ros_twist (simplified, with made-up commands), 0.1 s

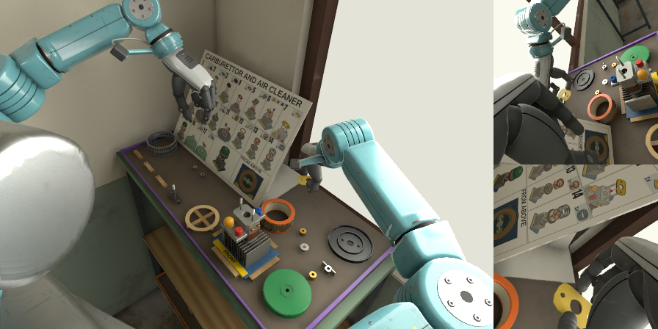R 643 -216 120, 1 0 -100, 89 46 0, 16, tips 17 25 107, 18 67 108, 6 45 65. L 575 37 265, 0 0 -100, -5 100 0, 12, tips 15 -28 124, 15 -66 126, 6 -44 74. Base. Camera 82 -282 620, 71 28 -64, 40 -92 4

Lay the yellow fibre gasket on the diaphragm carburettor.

right_twist: {linear: {x: -0.203, y: 0.107, z: 0.079}, angular: {x: 0.03, y: -0.02, z: -1.13}}
right_gripper: {position: 0.001}
right_thumb: {thumb_x: 0.000, thumb_y: 0.000, thumb_z: 0.000}
right_index: {index_x: 0.000, index_y: 0.000, index_z: 0.000}
right_middle: {middle_x: 0.000, middle_y: 0.000, middle_z: 0.000}
left_twist: {linear: {x: 0.000, y: 0.000, z: 0.000}, angular: {x: 0.00, y: 0.00, z: 0.00}}
left_gripper: {position: 0.012}
left_thumb: {thumb_x: 0.000, thumb_y: 0.000, thumb_z: 0.000}
left_index: {index_x: 0.000, index_y: 0.000, index_z: 0.000}
left_middle: {middle_x: 0.000, middle_y: 0.000, middle_z: 0.000}
cmd_vel: {linear: {x: 0.000, y: 0.000}, angular: {z: 0.00}}
